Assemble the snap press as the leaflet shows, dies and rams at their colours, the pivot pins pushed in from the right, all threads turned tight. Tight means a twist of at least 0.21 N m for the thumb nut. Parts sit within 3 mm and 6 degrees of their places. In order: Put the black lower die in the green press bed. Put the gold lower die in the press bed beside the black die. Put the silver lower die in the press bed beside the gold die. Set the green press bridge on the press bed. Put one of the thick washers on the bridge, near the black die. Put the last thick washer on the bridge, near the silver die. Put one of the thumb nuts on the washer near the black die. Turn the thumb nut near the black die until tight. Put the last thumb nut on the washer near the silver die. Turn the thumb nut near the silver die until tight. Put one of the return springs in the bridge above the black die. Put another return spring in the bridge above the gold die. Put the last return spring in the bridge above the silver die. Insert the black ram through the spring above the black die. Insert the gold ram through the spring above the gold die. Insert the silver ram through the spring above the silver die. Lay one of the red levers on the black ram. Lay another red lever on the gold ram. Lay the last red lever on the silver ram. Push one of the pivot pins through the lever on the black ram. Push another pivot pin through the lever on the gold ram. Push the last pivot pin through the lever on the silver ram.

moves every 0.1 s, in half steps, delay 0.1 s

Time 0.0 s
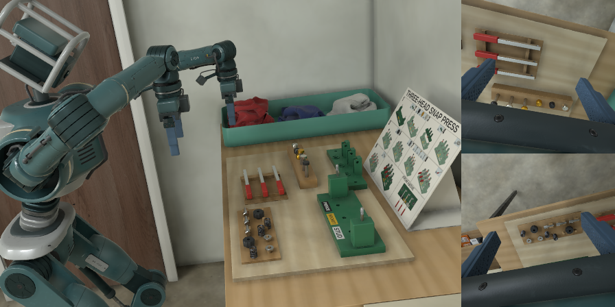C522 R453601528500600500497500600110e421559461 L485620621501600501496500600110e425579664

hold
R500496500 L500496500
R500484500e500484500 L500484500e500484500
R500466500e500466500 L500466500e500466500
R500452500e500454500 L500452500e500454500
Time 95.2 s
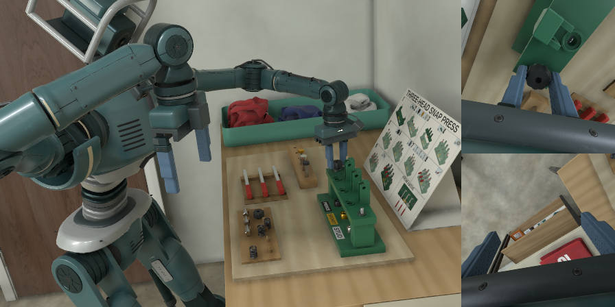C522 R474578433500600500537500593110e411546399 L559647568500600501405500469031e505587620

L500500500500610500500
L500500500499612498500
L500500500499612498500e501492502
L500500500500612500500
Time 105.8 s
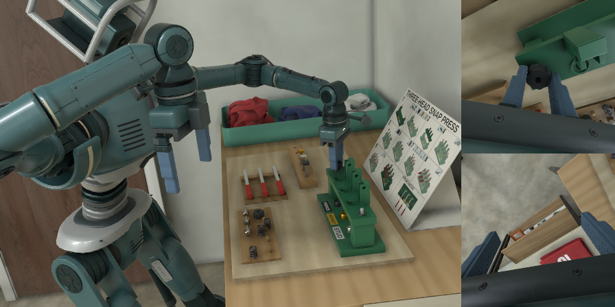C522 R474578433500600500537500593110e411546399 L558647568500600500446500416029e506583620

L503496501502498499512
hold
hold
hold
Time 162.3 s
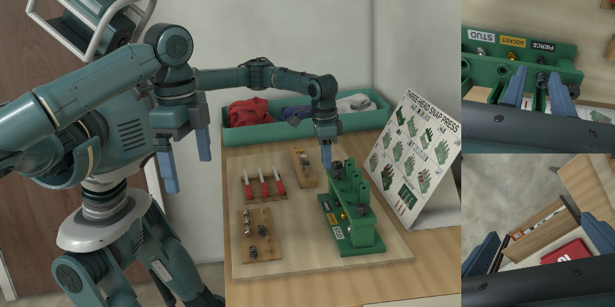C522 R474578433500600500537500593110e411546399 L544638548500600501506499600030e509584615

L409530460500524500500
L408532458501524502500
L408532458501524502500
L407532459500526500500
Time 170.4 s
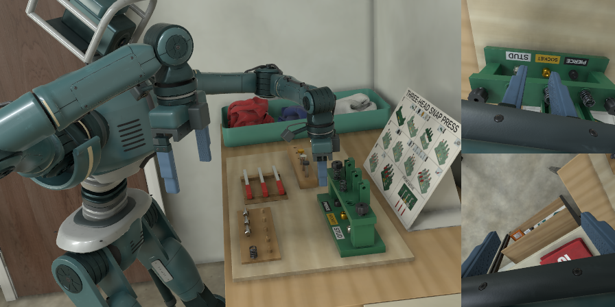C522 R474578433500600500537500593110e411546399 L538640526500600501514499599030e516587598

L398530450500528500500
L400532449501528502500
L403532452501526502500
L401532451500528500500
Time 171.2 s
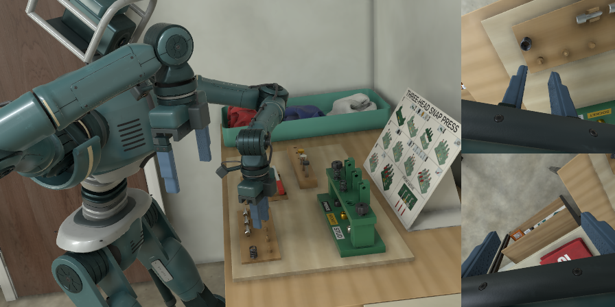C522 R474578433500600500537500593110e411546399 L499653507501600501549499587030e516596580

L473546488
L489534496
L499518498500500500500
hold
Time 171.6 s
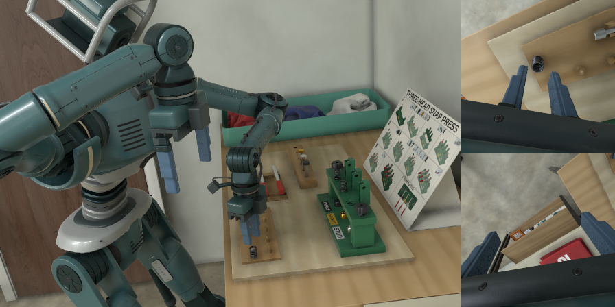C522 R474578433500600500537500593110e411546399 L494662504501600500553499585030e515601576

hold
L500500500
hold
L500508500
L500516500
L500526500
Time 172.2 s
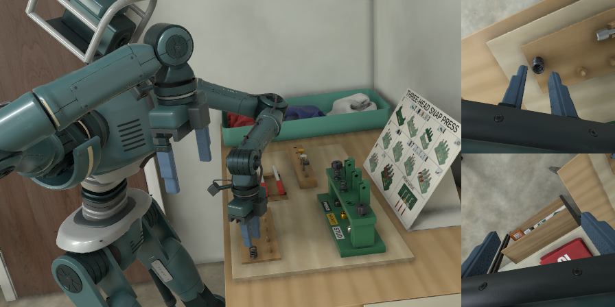C522 R474578433500600500537500593110e411546399 L494663504501600501553499585030e515602576

L500530500
L500526500
L500520500
hold
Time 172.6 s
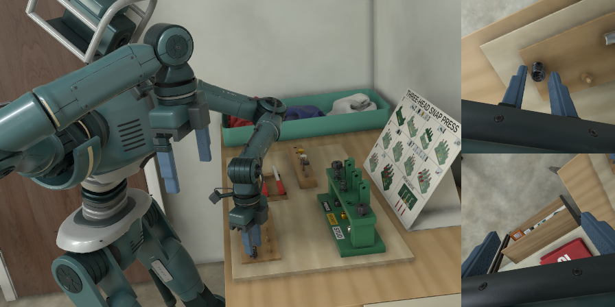C522 R474578433500600500537500593110e411546399 L494668504501600501553499585030e513604576

hold
L500500500
L500500500500500500470
hold
hold
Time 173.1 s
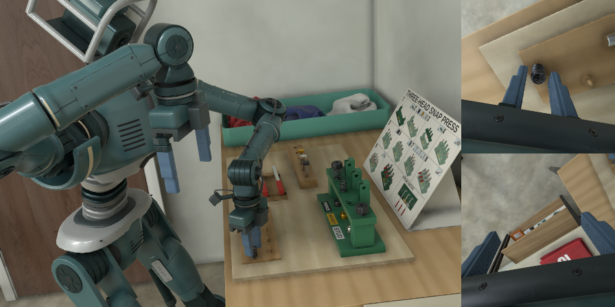C522 R474578433500600500537500593110e411546399 L494669504501600501553499585025e513605576

hold
hold
hold
L500488500
L503470501
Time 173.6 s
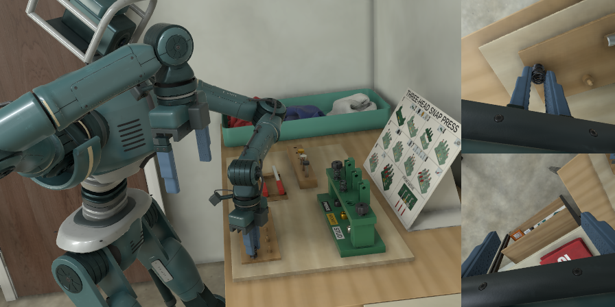C522 R474578433500600500537500593110e411546399 L494669504501600501553499585018e513605576

L510448502
L524432504500496500500
L551430512501486502500e514456522
L579440519501476502500e512456532
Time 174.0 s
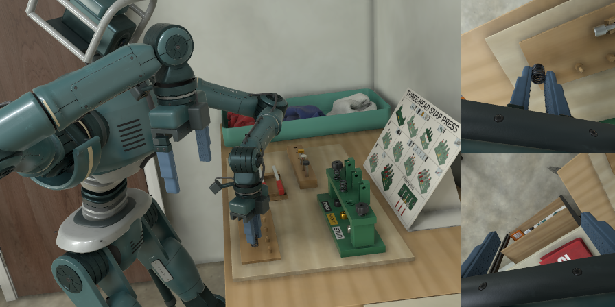C522 R474578433500600500537500593110e411546399 L496659505501600500552499585018e515601577

L598448522500472500500
L602454522499472498500
L602454522501472497500
L600456523502472499500
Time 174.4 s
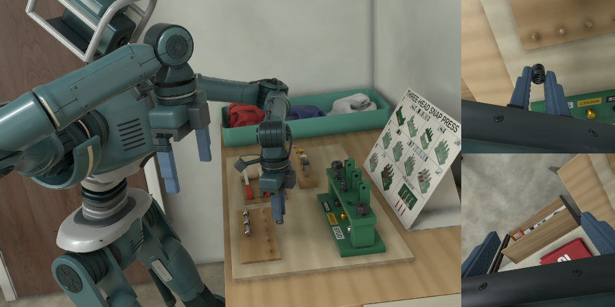C522 R474578433500600500537500593110e410546399 L515648509500600500535500594018e517593584

L600456523500472500500
L601456524500472500500
L603454524499472498500
L598458522499474498500
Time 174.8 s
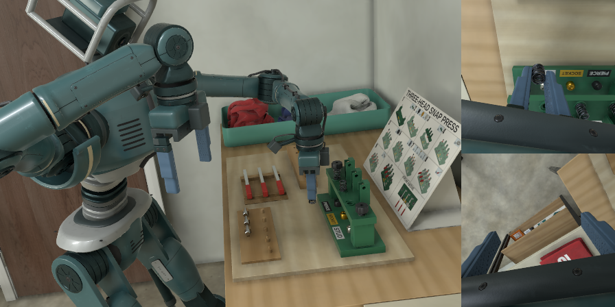C522 R474578433500600500537500593110e410546399 L537638514500600501515499599018e518587586

L585476518501474497500e506474484
L568498513502478499500
L544522509499488498500
L522542505499496498500
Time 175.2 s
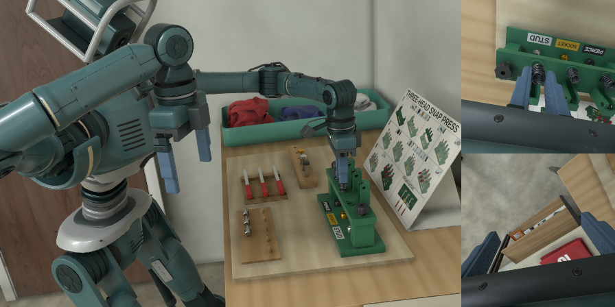C522 R474579433500600500537500593110e411546399 L555633518500600501497499600018e519583583

L508546503
L500534500
L499518498
hold
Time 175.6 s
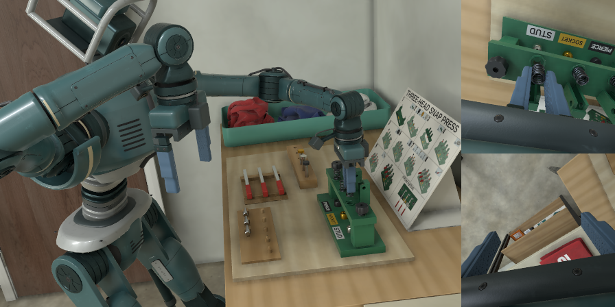C522 R474578433500600500537500593110e411546399 L558641519501600501495499600018e518587583

hold
hold
L500504500
L500510500
L500514500
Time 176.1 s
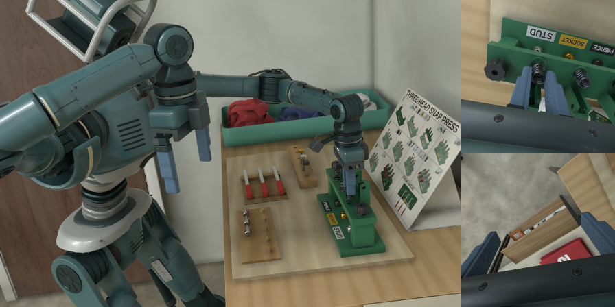C522 R474578433500600500537500593110e411546399 L558642519501600501495499600018e518587583

L502514499
L502512499
L499510498
hold
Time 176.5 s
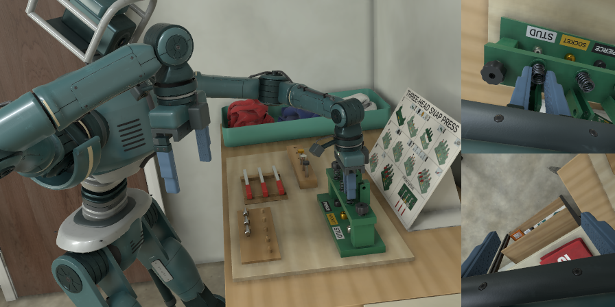C522 R474578433500600500537500593110e411546399 L558645519501600501495499600018e518588582

L500504500
hold
hold
L500500500500500500511
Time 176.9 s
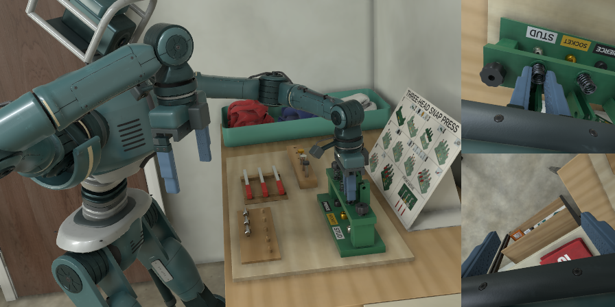C522 R474578433500600500537500593110e411546399 L558645519501600501495499600018e518588582

hold
hold
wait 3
L500488500
L499472503
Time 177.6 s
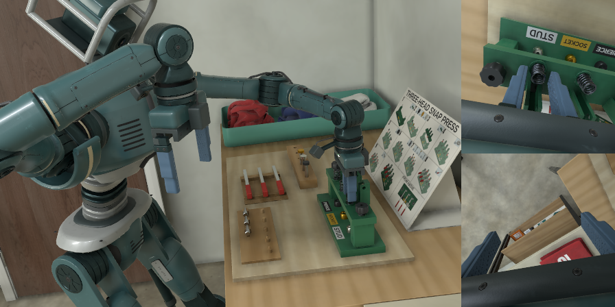C522 R474578433500600500537500593110e411546399 L558646519501600501495499600029e518588582

L496450520
L490440542500500500507
L485460573
L478492596e481490594
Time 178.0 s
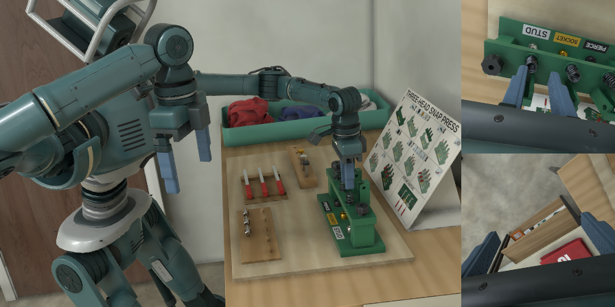C522 R474579433500600500537500593110e411546399 L557636523501600501495499600032e518585587

L477508609
L477510609
L476514612
L475512610
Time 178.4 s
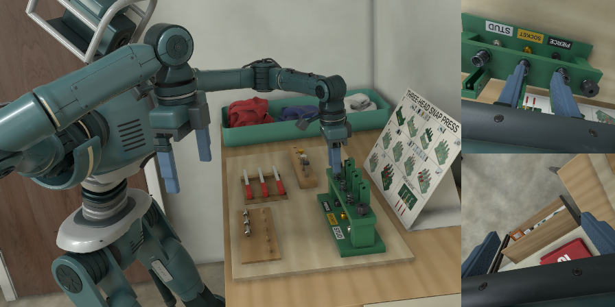C522 R474578433500600500537500593110e411546399 L551636547501600501495499600036e510584613

L474512608
L476512607
L475512610
L477512609
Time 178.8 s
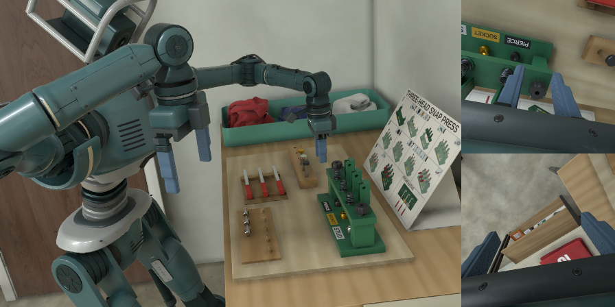C522 R474578433500600500537500593110e411546399 L547639568501600501495499600036e501583627

L477512609
L477516605
L482528585
L486540557
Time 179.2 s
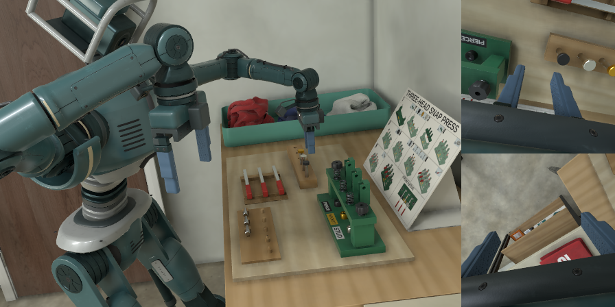C522 R474578433500600500537500593110e411546399 L542641591501600501495499600036e486579641

L494542531
L499534512
L499518503
hold
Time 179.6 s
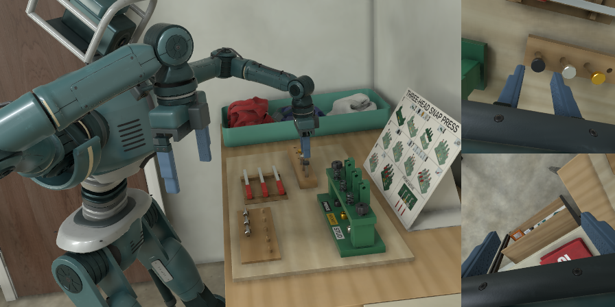C522 R474578433500600500537500593110e411546399 L540649599500600501495499600036e482579643

L500500500
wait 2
L500508500
L500514500
L500524500
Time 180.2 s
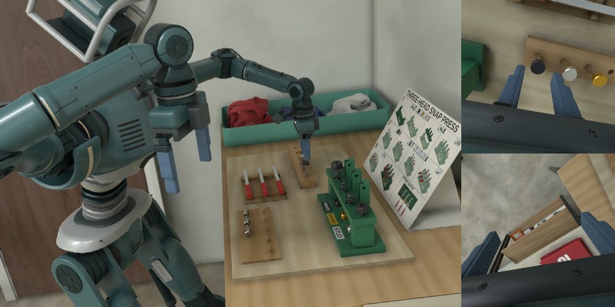C522 R474578433500600500537500593110e411546399 L540651599500600501495499600036e482579643

L500528500
L500524500
L499518498
L499510498
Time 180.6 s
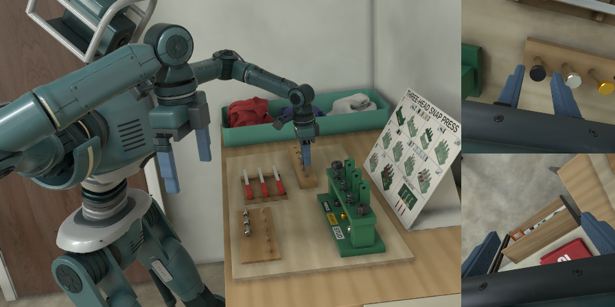C522 R474578433500600500537500593110e411546399 L540656599500600501495499600036e482580643

hold
hold
L500498500500500500464
hold
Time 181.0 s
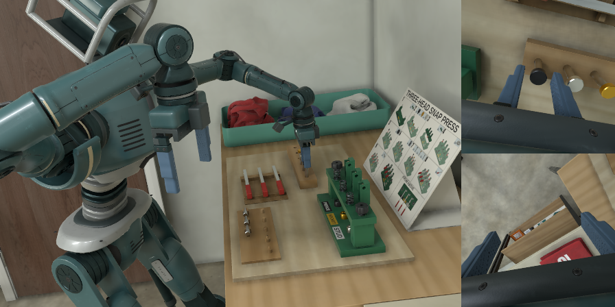C522 R474578433500600500537500593110e411546399 L540657599500600501495499600032e483580642

hold
hold
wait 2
L501488502
L500476500
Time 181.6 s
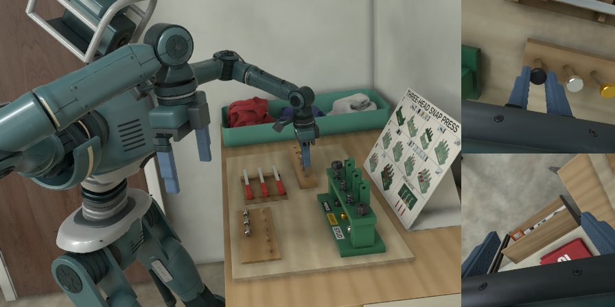C522 R474578433500600500537500593110e411546399 L540657599500600501495499600021e483580643

L500456500
L501444497
L506428484
L513420466
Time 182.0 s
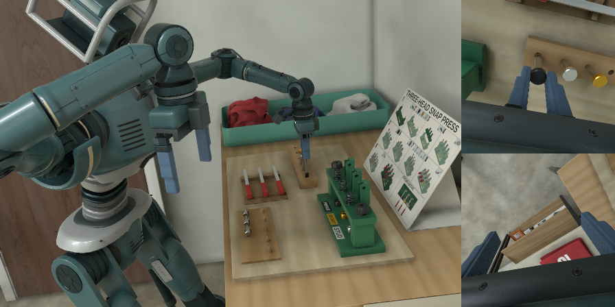C522 R474578433500600500537500593110e411546399 L540649599500600501495499600021e481579643

L520426443e539498476
L525436425e555500462
L528440417
L530444416
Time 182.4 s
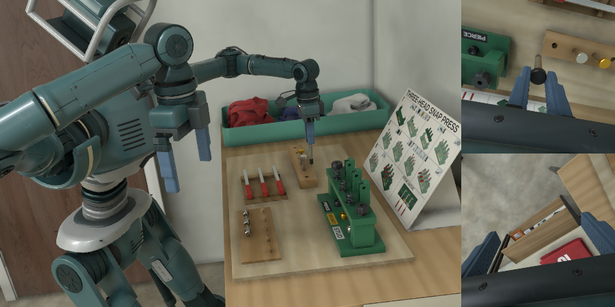C522 R474579433500600500537500593110e411546399 L544632586500600501495499600021e492579636

L532444415
L531448413
L531452413
L529462419
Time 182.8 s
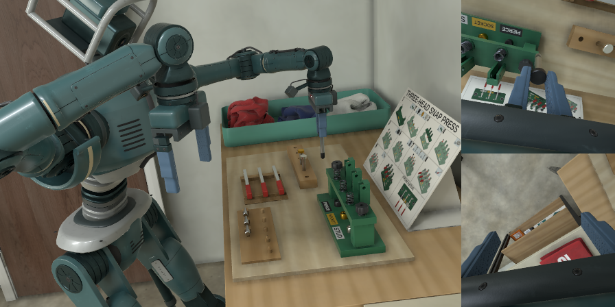C522 R474578433500600500537500593110e411546399 L550621570500600501495499600021e502578625

L524486432
L517512451
L510526474
L504526489
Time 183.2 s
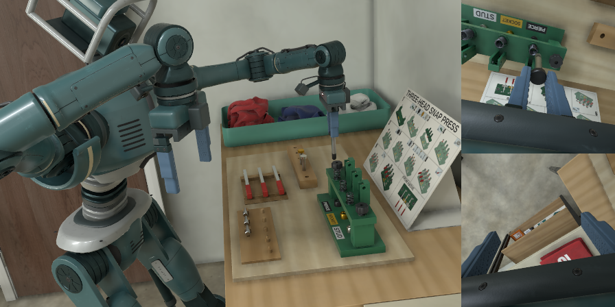C522 R474578433500600500537500593110e411546399 L556619554500600501495499600021e511579612

L501516497
L500506500
hold
hold
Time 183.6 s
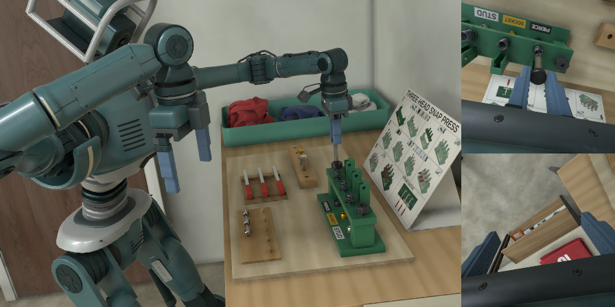C522 R474578433500600500537500593110e411546399 L556622554500600501495499600021e511580612

L500506500
L500514500e499496503
L500518500
L500518500
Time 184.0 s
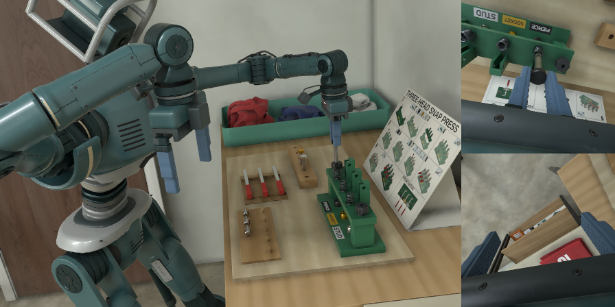C522 R474578433500600500537500593110e411546399 L556623554500600501495499600021e511580612

L498528501
L500536500
L500534500
L500524500
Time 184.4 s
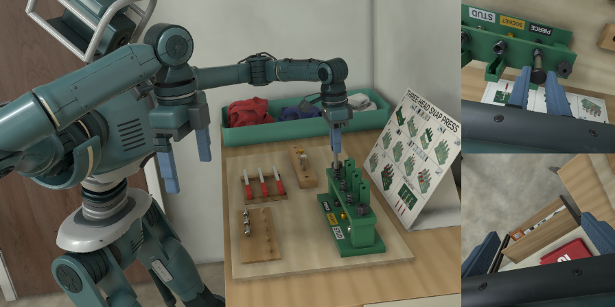C522 R474578433500600500537500593110e410546399 L556630554500600501495499600021e510582613

L500524500
L500532500
L500538500
L500542500
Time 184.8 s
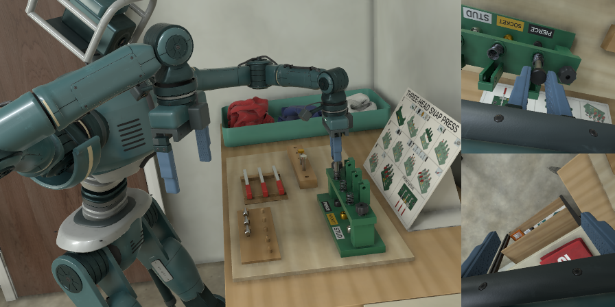C522 R474578433500600500537500593110e410546399 L556635554500600501495499600021e510584613

L500536500
L500526500
L500512500
hold
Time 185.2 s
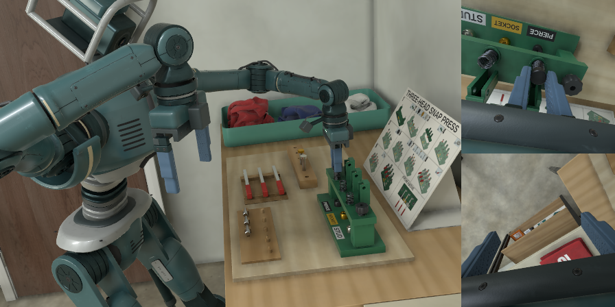C522 R474578433500600500537500593110e410546399 L556643554500600501495499600021e510587612

hold
L500500500500500500512
hold
hold
